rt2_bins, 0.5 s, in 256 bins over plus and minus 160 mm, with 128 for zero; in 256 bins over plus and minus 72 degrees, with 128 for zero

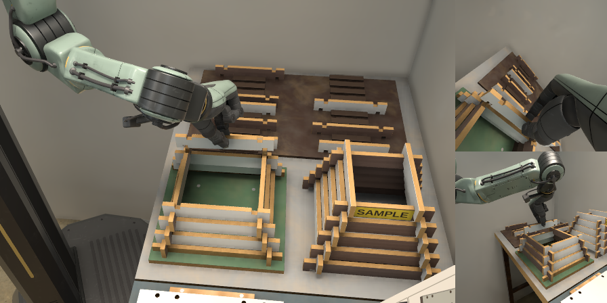R 368 -230 158, 30 -9 -95, 51 86 8, 0, tips 19 44 149, 22 67 150, 8 54 76, -13 51 67. Base. Camera 160 -864 818, 22 65 -73, 94 -34 -2

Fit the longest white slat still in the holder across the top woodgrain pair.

0 128 128 124 126 130 127 255 128 128 128 128 128 128 128 128 128 128 128 128 128 128 128
